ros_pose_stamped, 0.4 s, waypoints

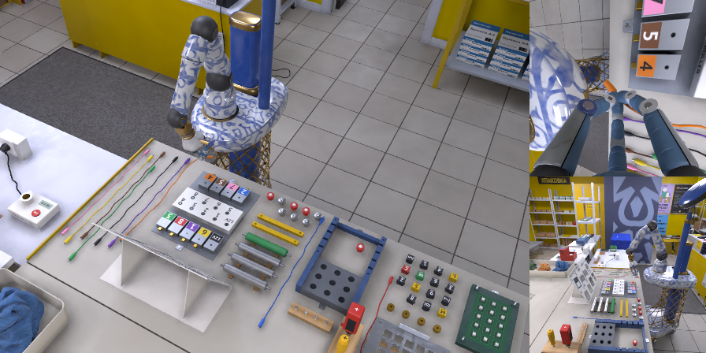R 318 76 944, -33 19 -93, 80 -46 -38, 0, tips 0 -5 148, 6 4 149, -6 4 149. Base. Camera 1536 928 2382, -62 -29 -72, -46 88 4
pose: {position: {x: 0.3182, y: 0.0761, z: 0.9438}, orientation: {x: -0.849, y: -0.491, z: 0.097, w: 0.167}}
gripper: {position: 0.0000}
thumb: {thumb_x: 0.0000, thumb_y: -0.0047, thumb_z: 0.1482}
index: {index_x: 0.0062, index_y: 0.0038, index_z: 0.1486}
middle: {middle_x: -0.0064, middle_y: 0.0036, middle_z: 0.1489}
base: {forward: 0.0000, left: 0.0000, turn_left: 0.000}

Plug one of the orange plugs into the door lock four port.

pose: {position: {x: 0.3509, y: 0.1215, z: 0.9688}, orientation: {x: -0.914, y: -0.405, z: -0.019, w: -0.031}}
gripper: {position: 0.0095}
thumb: {thumb_x: 0.0000, thumb_y: 0.0095, thumb_z: 0.1403}
index: {index_x: -0.0116, index_y: -0.0063, index_z: 0.1369}
middle: {middle_x: 0.0124, middle_y: -0.0076, middle_z: 0.1360}
base: {forward: 0.0000, left: 0.0002, turn_left: 0.000}
